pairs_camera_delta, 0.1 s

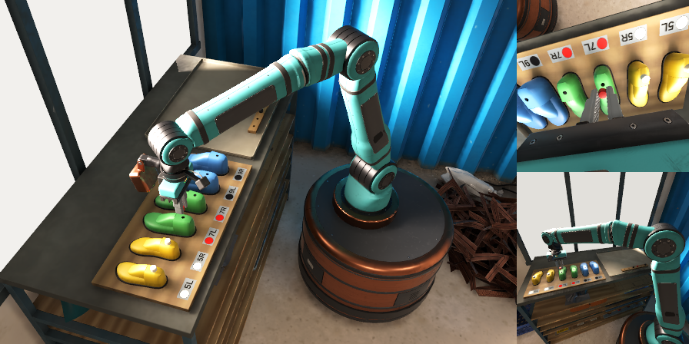R -207 93 1207, -1 72 70, -28 67 -69, 14. Camera 1025, 1 -72 -70

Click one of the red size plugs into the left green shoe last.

position x=+0 y=+10 z=+9 rotation rx=-0.1 ry=-0.1 rz=+0.1 grip=-14
